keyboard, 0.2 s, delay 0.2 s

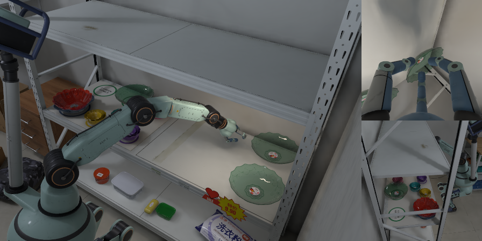R 337 958 1231, 68 68 27, 63 -73 25, 32, tips 0 -24 146, 21 12 146, -21 12 146. Base. Camera 1070, 2 58 82, 100 -4 0

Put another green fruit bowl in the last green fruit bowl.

> d14 s13 e3 l1
